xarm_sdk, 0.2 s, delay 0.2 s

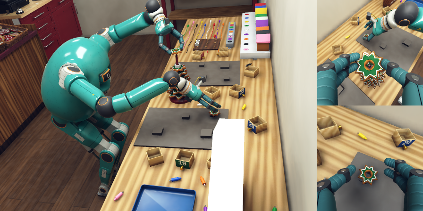R 787 -263 73, 70 20 -68, 41 -90 16, 55, tips 0 -37 145, 12 36 146, -12 36 147. L 600 -101 272, 47 -49 -73, -79 -61 -11, 42, tips 0 30 146, 12 -28 147, -12 -31 147. Base. Camera 920 -1399 866, -27 79 -56, 96 23 -14
right.set_servo_cartesian([787.1, -263.4, 73.4, 167.0, -45.7, 34.0])
right.set_gripper_position(374)
right.move_thumb(0.0, -36.9, 145.1)
right.move_index(11.5, 35.6, 146.4)
right.move_middle(-11.5, 35.6, 146.8)
left.set_servo_cartesian([600.0, -100.8, 271.8, -171.8, -42.5, -58.1])
left.set_gripper_position(285)
left.move_thumb(0.0, 30.0, 145.8)
left.move_index(11.5, -27.6, 147.0)
left.move_middle(-11.5, -31.2, 146.8)
base.move(0.0, 0.0, 0.0)

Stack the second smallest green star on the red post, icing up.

right.set_servo_cartesian([787.1, -263.4, 73.5, 167.1, -45.7, 34.1])
right.set_gripper_position(376)
right.move_thumb(0.0, -36.6, 145.4)
right.move_index(11.5, 35.6, 146.5)
right.move_middle(-11.5, 36.0, 146.8)
left.set_servo_cartesian([601.2, -100.7, 259.0, -172.9, -42.1, -57.3])
left.set_gripper_position(175)
left.move_thumb(0.0, 24.2, 144.5)
left.move_index(11.5, -25.1, 146.1)
left.move_middle(-11.5, -23.9, 145.8)
base.move(-0.1, -0.2, 0.0)
